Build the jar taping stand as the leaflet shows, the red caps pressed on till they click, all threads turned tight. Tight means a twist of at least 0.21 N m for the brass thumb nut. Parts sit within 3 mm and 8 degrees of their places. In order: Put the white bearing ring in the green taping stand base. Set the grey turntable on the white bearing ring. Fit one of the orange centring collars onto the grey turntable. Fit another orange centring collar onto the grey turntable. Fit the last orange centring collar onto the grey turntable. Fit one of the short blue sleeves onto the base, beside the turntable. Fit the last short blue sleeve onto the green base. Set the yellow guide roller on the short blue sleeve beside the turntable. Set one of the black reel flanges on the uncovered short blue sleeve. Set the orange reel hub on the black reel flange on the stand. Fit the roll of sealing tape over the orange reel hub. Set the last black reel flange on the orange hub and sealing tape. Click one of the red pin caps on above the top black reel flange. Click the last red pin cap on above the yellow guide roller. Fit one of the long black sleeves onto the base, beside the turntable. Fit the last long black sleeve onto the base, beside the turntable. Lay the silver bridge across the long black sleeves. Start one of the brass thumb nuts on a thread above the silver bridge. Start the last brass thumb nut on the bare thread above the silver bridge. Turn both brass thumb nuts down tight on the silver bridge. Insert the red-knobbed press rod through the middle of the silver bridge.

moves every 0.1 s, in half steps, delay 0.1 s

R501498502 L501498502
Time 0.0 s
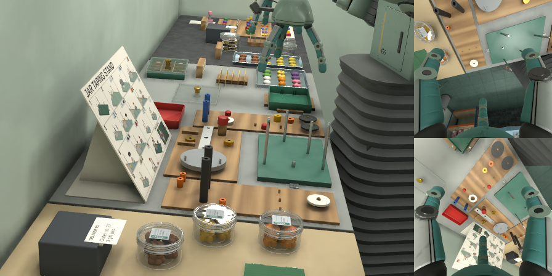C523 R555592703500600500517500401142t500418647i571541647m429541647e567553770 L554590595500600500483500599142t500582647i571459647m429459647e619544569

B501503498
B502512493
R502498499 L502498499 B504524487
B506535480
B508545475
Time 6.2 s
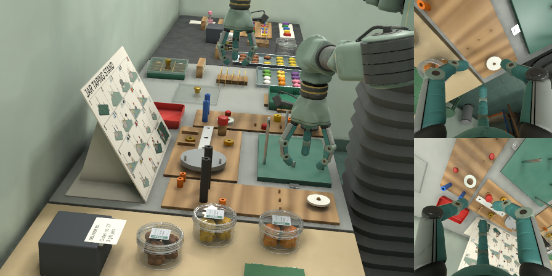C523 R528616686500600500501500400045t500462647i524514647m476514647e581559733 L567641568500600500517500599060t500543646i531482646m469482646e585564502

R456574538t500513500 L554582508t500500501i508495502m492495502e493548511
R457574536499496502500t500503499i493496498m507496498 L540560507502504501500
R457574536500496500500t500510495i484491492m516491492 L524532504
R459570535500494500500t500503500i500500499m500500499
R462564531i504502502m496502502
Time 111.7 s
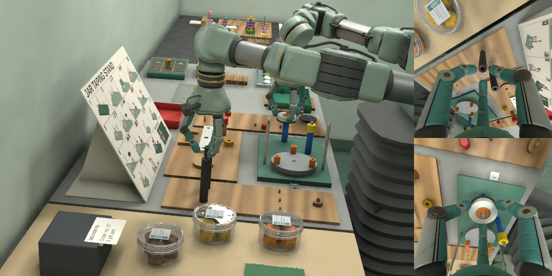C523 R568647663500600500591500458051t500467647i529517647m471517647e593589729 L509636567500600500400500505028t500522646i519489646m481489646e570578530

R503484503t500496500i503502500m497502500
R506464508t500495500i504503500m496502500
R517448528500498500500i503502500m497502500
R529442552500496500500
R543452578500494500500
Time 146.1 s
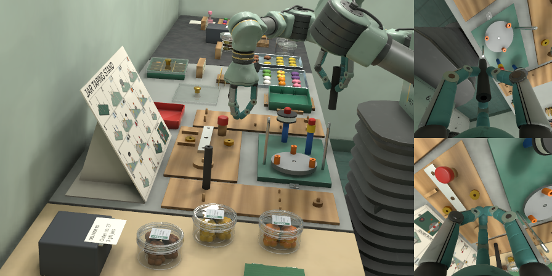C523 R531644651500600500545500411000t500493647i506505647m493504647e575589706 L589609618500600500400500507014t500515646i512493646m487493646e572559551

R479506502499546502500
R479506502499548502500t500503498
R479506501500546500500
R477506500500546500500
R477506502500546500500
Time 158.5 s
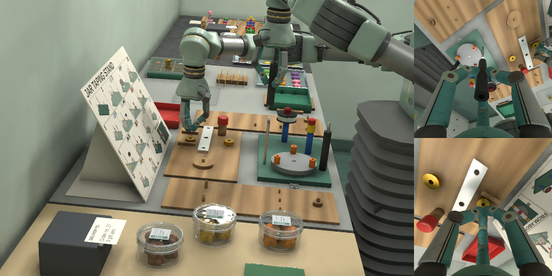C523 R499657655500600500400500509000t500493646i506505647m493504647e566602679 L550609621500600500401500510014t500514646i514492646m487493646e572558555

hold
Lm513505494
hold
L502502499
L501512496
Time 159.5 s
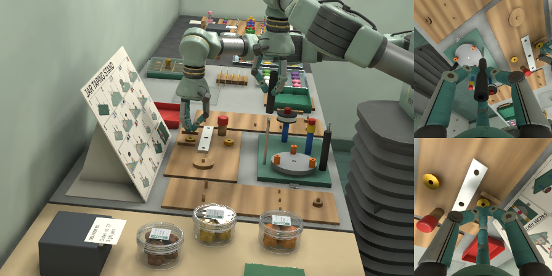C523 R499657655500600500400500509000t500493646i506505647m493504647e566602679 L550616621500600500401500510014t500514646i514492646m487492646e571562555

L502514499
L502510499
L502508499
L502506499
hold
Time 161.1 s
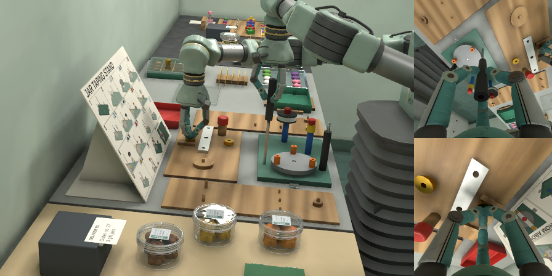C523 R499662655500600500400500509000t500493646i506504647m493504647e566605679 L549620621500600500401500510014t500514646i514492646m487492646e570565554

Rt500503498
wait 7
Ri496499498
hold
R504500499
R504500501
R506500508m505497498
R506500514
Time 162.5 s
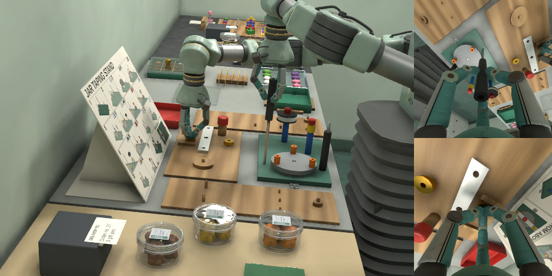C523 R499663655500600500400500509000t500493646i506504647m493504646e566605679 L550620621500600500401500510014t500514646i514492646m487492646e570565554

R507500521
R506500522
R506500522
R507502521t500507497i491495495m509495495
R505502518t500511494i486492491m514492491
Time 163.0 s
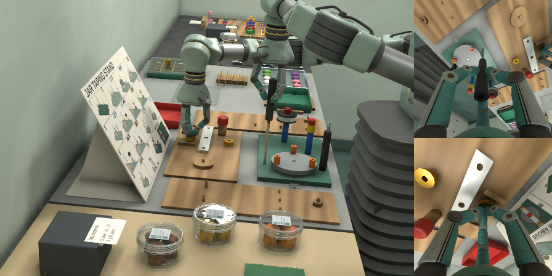C523 R500662659499600500400499509000t500493646i506505647m493504647e567605683 L550620621500600500401500510014t500514646i514492646m487492646e570565554

R505500514t500511495i487492492m513493492
Ri488493493m511494493
Rt500507498i492495496m507496496
hold
Rt500507497
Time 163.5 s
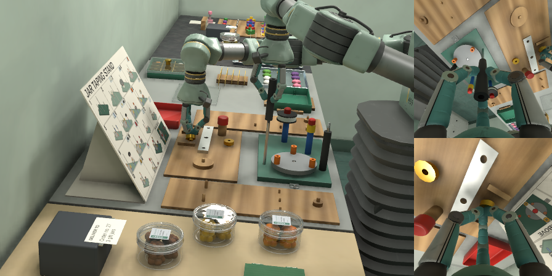C523 R500663661500600500400500509000t500494646i506504647m494504647e567606684 L550620621500600500401500510014t500514646i514492646m487492646e570565554

Ri491494495
R504496499
hold
R504492501501500498500 Lt500491496i487508492m513507493
R504488501
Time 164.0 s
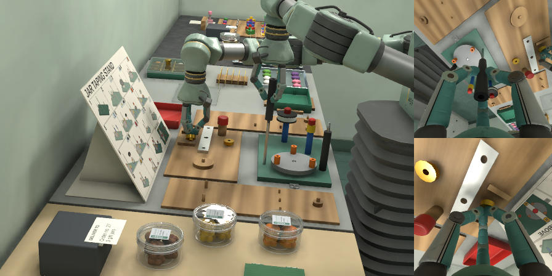C523 R500663661500600500400500509000t500494647i506505647m493504647e567606685 L550620621500600500401500510014t500514646i514492646m487492646e570565554

R504484499t500506497i492495496m506496496
R504482495t500497499i501499498m499500498
R503480490t500486499i511505499m490506499
R502480484t500485500i515507500m487508500
R503482480t500486500m488507501
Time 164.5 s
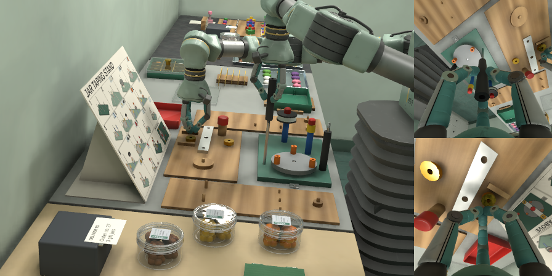C523 R500660661501600500400501509004t500490646i508505646m491505646e567604684 L550620621500600500401500510014t500514646i514492646m487493646e570565554

R504486478
R503490480i503502500
R504492486
hold
R505496497
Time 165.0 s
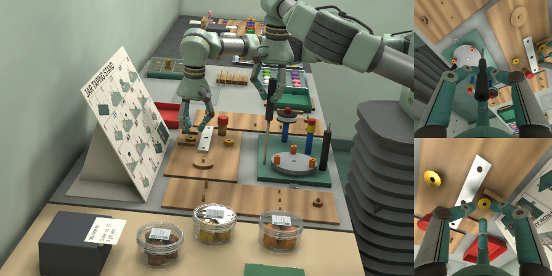C523 R500658657501600500400501509032t500476646i521512647m479512647e566602681 L550620621500600500401500510014t500514646i514492646m487493646e570565554

hold
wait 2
R503508497
R504520495
R504526493499500502500
R503524497
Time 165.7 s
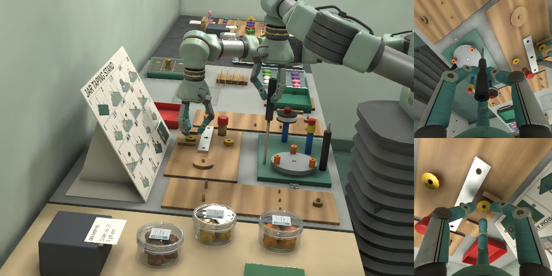C523 R500660656501600500400501509032t500476646i521512647m479512647e566603680 L550620621500600500401500510014t500514646i514492646m487493646e570565554

R502516499
R504510499
hold
R504500499
R505498505
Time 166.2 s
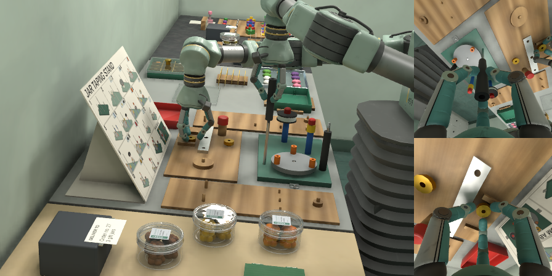C523 R500664656500600500400500509032t500476646i521512647m479512647e566606681 L550620621500600500401500510014t500514646i514492646m487493646e570565554

R505498512
R506498516
R505496518
R505496518
R505496518
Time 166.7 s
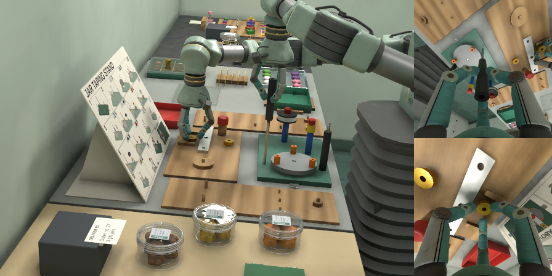C523 R500664659500600500400500509032t500476646i521512647m479512647e567606683 L550620621500600500401500510014t500514646i514492646m487493646e570565554

R504496516
R503498511
R505498505
hold
R504496499
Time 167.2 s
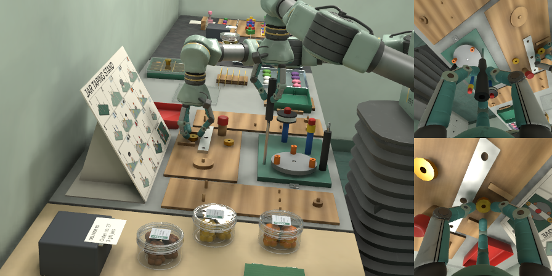C523 R500664662500600500400500509032t500476646i521512647m479512647e567606685 L550620621500600500401500510014t500514646i514492646m487493646e570565554

hold
hold
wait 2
R505482497 L502516499
R509466498 L502538499
R526452495e504498518 L502560499
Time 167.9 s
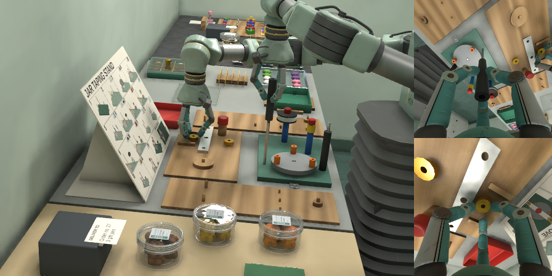C523 R500663662500600500400500509032t500476646i521512647m479512647e567606685 L550620621500600500401500510014t500514646i514492646m487493646e570566554

R546450492t500496500i504502500m496502500e508510533 L502572499i487507493m513505493
R550454491500502500500t500490500i508505500m492505500e511520534 L502578499
R541462493t500491500e508512523 L502578499
R526476495i505503500e502508507 L502578499501500502500
L503576497
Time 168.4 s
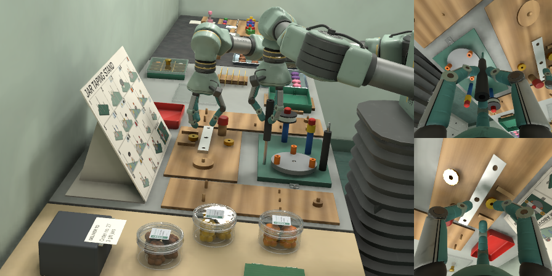C523 R507654661499600500400499509047t500468646i527516647m473516647e570607692 L550636622500600500401500510014t500514646i514492646m488492646e567576553

L501566496
L502554499
L502538499
L502524499500500500500t500493497i490505495m510504495
L502510499500502500500t500498499i496502499m503502499
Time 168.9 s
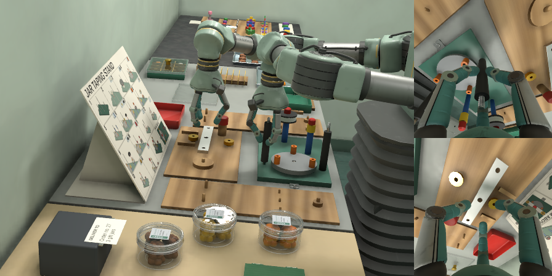C523 R509653660500600500400500510051t500466646i529517647m471517647e570607693 L550650622500600500401500510014t500514646i514492646m488492646e565586553

Lt500501500i501500500m499500500
L502498499500502500500t500502500i502499500m498499500
L502496499t500503500i503498500m497498500
L502480499t500504500i503498500m497498500
L502456499t500505500i503498500m497498500
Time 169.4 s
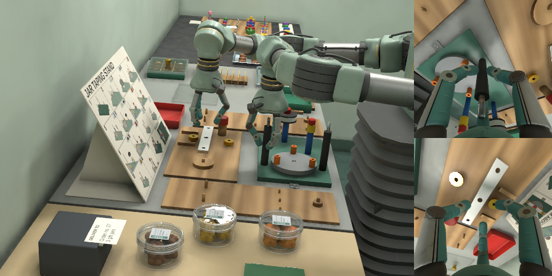C523 R509653660500600500400500510051t500466646i529517647m471517647e570607693 L550652622500600500401500511019t500517647i516491646m485491646e565587553

L502422499m497498500
L503398497
L501378488t500501500
L503372474
L502380447
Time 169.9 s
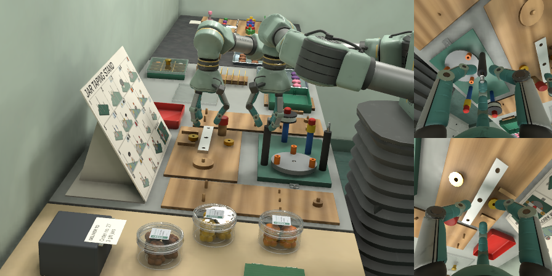C523 R509653660500600500400500510051t500466646i529517647m471517647e570607693 L549636621500600500401500511027t500521647i519489646m481489646e567576553

L501396419
R503496497 L502428393
L501456374
L501484366
L500502363
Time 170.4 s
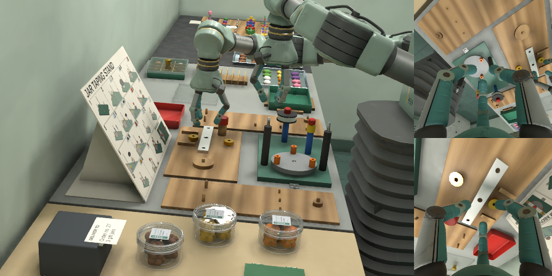C523 R509653660500600500400500510051t500466646i529517647m471517647e570607693 L549616603499600500401499511028t500522647i519489646m481489646e573562537

L502518364
L501528366
L501536368
L500542369
L500546371
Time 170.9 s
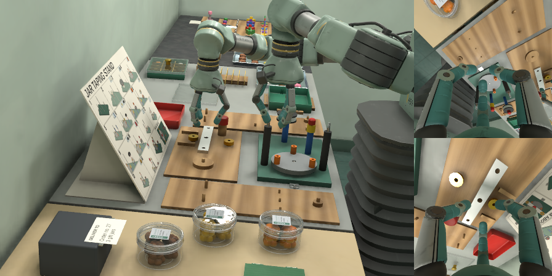C523 R509653660500600500400500510051t500466646i529517647m471517647e570607693 L549620573500600500401500511028t500522647i519489646m481489646e582566511

L501550374
L501552376
L500556378
L501556384
L502554393
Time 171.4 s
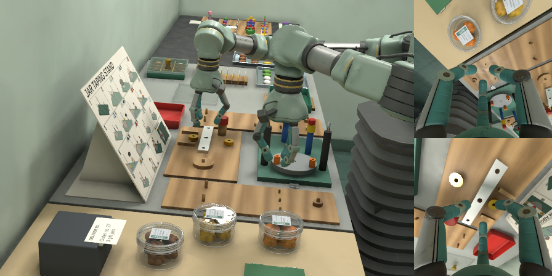C523 R509653660500600500400500510051t500466646i529517647m471517647e570607693 L548631545500600500401500511028t500522647i519489646m481489646e594574491

L502542416
L502532438
L501516467
hold
L501498498
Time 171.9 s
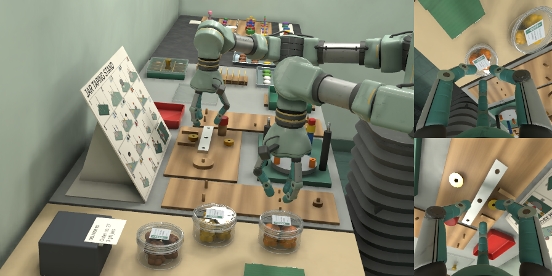C523 R509653660500600500400500510051t500466646i529517647m471517647e570607693 L548641527500600500401500511028t500522647i519489646m481489646e603580482

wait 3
L503496503
R503498503 L503496505
hold
L501496504
R501498502
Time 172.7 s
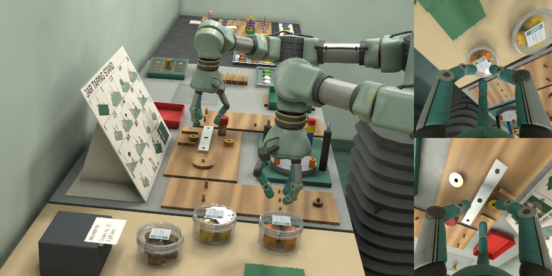C523 R509653660500600500400500510051t500466646i529517647m471517647e570607693 L548641527500600500401500511028t500522647i519489646m481489646e603580482

hold
hold
R502510501
R504526501
R504546501
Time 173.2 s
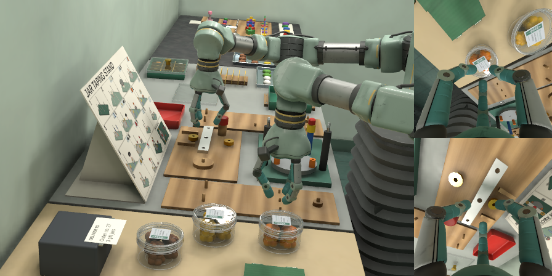C523 R508654660500600500400500510051t500466646i529517647m471517647e570608693 L548641527500600500401500511028t500522647i519489646m481489646e603580482

R503554503
R503552503
R501540502500500500500
R502526501
R502516501
